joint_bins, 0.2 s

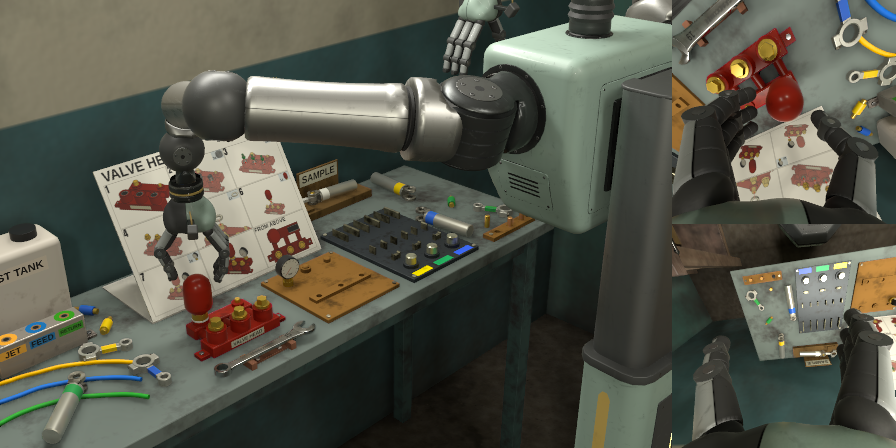R joints 151 36 -132 110 -74 43 62, 475 -240 396, 0 0 -100, 0 100 0, 126, tips 0 -75 145, 23 74 147, 0 74 147, -23 74 147. L joints 106 58 -121 87 -73 9 -3, 538 439 126, 0 0 -100, 52 86 0, 63, tips 0 41 145, 23 -39 147, 0 -39 147, -23 -39 146. Torso joints 787. Base. Camera -693 1105 873, 70 -57 -43, -64 -77 -3

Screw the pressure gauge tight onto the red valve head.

129 128 128 127 127 129 127 255 128 128 128 128 128 128 128 128 128 128 128 128 128 123 136 134 122 130 187 86 128 123 128 128 134 128 128 134 128 128 133 128 126 128 128 128
